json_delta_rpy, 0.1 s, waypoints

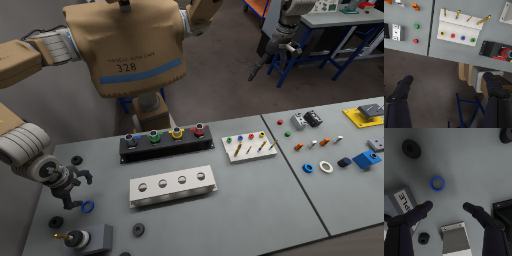R 434 -351 106, -1 1 -100, -85 52 2, 55, tips 0 -36 146, 0 36 146. L 367 421 334, 0 0 -100, 0 -100 0, 126, tips 0 75 146, 0 -74 147. Base. Camera 752 -92 738, -53 27 -81, 43 90 2

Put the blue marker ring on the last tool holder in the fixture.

{"right": {"position": {"x": 11.8, "y": -30.9, "z": -31.7}, "rotation": {"roll": -0.5, "pitch": -0.4, "yaw": -2.0}, "thumb": {"thumb_x": 0.0, "thumb_y": -0.2, "thumb_z": 0.0}, "index": {"index_x": 0.0, "index_y": -0.2, "index_z": -0.1}}, "left": {"position": {"x": 0.1, "y": -0.6, "z": 0.3}}, "base": {"forward": -0.1, "left": 0.0, "turn_left": 0.0}}
